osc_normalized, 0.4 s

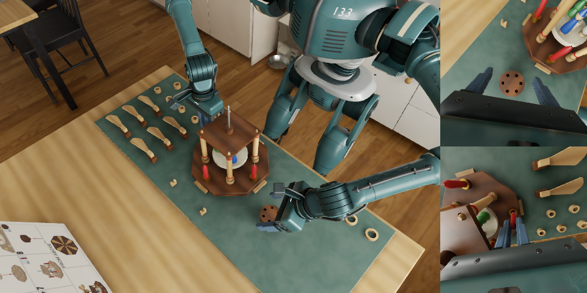R 479 -91 112, 0 0 -100, 1 -100 0, 12. L 541 211 69, 21 -59 -78, -94 -35 1, 85. Base. Camera 864 421 833, -39 -46 -79, -72 69 -5

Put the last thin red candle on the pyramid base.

[0.003, 0.001, -0.053, 0.000, 0.000, 0.000, 0.99, 0.000, 0.000, 0.000, 0.000, 0.000, 0.000, -0.55, 0.000, 0.000, 0.000]
